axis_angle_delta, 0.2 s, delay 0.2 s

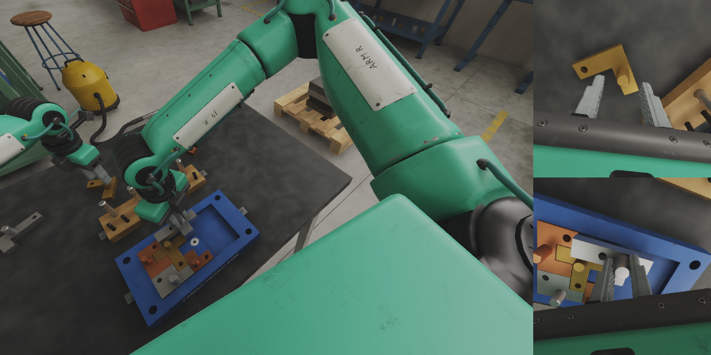R 445 18 79, 0 1 -100, 65 -76 0, 19. L 692 175 66, 0 0 -100, -76 -65 0, 45. Base. Camera 121 -37 571, 52 -31 -79, -50 -86 0

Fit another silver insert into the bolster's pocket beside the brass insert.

right position: 0.0 -0.1 0.1; rotation: 0.53 0.82 0.24 0.1; gripper: 0.0
left position: 0.0 -0.2 0.0
base: 0.0 0.0 0.0
